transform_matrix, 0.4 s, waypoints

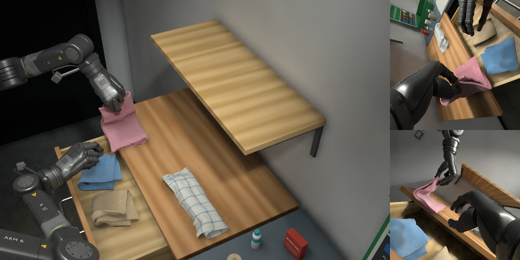R 473 25 835, 72 25 -65, 61 22 76, 22, tips 15 28 124, 23 65 125, 6 66 125, -10 40 66, -21 39 60. L 589 161 886, 31 21 -93, -17 97 16, 3, tips 15 -31 126, 24 -49 125, 8 -50 126, -10 -43 56, -22 -42 51. Base. Camera 348 -911 1771, 32 66 -68, 89 -45 -1
right matrix: -0.337 0.612 0.716 0.473 0.942 0.222 0.254 0.025 -0.004 0.759 -0.651 0.835; gripper: 0.022; thumb: 0.015 0.028 0.124; index: 0.023 0.065 0.125; middle: 0.006 0.066 0.125; ring: -0.010 0.040 0.066; little: -0.021 0.039 0.060
left matrix: -0.936 -0.168 0.311 0.589 -0.104 0.972 0.210 0.161 -0.338 0.164 -0.927 0.886; gripper: 0.003; thumb: 0.015 -0.031 0.126; index: 0.024 -0.049 0.125; middle: 0.008 -0.050 0.126; ring: -0.010 -0.043 0.056; little: -0.022 -0.042 0.051
base: 0.000 0.000 0.000

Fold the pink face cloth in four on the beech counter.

right matrix: -0.336 0.612 0.716 0.468 0.942 0.222 0.253 0.018 -0.004 0.759 -0.651 0.837; gripper: 0.023; index: 0.024 0.066 0.125
left matrix: -0.931 -0.170 0.323 0.586 -0.049 0.935 0.352 0.136 -0.362 0.312 -0.879 0.878; gripper: 0.000; thumb: 0.017 -0.054 0.120; index: 0.022 -0.043 0.123; middle: 0.006 -0.041 0.122; little: -0.021 -0.041 0.052
